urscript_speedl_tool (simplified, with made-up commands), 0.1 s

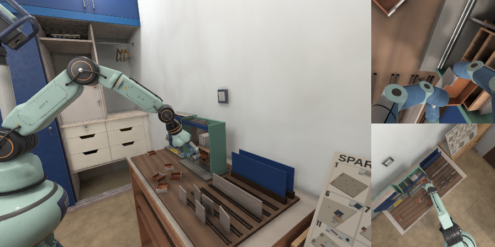R 2 336 782, 39 91 15, 85 -41 32, 38, tips 0 10 129, 32 17 148, -31 17 148. Base. Camera 476, -2 21 98, 100 8 0

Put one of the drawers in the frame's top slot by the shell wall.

speedl(in_tool([0.002, 0.022, 0.010, -0.20, -0.02, -0.01]), a=5)
rq_move(213)
set_thumb([0.000, 0.000, 0.000])
set_index([0.000, 0.000, 0.000])
set_middle([0.000, 0.000, 0.000])
set_base([0.000, 0.000, 0.00])
